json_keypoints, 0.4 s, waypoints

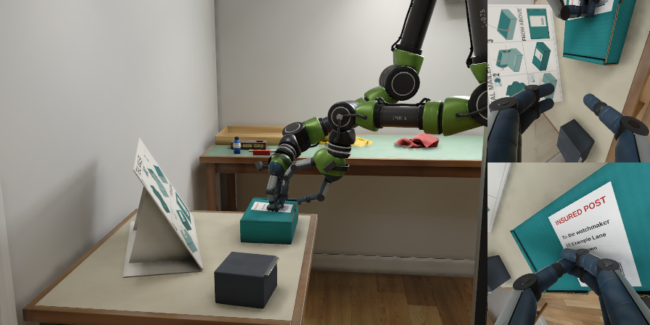R 522 -3 76, 15 40 -91, -32 -85 -42, 0, tips 0 0 142, 12 -1 144, -12 2 144. L 448 137 164, 77 -1 -64, -64 0 -77, 40, tips 0 29 146, 12 -28 146, -12 -28 146. Base. Camera 323 1608 583, 17 -96 -23, -99 -17 -2
{"right": {"points": [504.8, -50.9, 185.0, 525.5, 5.2, 80.5, 519.2, -11.8, 72.0], "thumb": [0.0, 0.0, 141.9], "index": [11.5, -0.7, 144.1], "middle": [-11.5, 1.8, 143.7]}, "left": {"points": [355.8, 137.7, 240.7, 429.0, 136.8, 141.1, 467.1, 136.6, 187.0], "thumb": [0.0, 29.0, 145.5], "index": [11.5, -27.9, 146.3], "middle": [-11.5, -27.6, 146.3]}, "base": [0.0, 0.0, 0.000]}

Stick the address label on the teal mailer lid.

{"right": {"points": [538.1, -51.3, 182.1, 558.7, 4.4, 77.4, 552.3, -12.6, 69.0], "thumb": [0.0, 18.4, 129.8], "index": [11.5, -14.9, 136.2], "middle": [-11.5, -11.0, 137.4]}, "left": {"points": [356.5, 137.4, 240.5, 429.5, 136.6, 140.7, 467.8, 136.3, 186.6], "thumb": [0.0, 28.2, 145.4], "index": [11.5, -27.3, 146.2], "middle": [-11.5, -27.0, 146.2]}, "base": [0.0, -0.1, 0.000]}
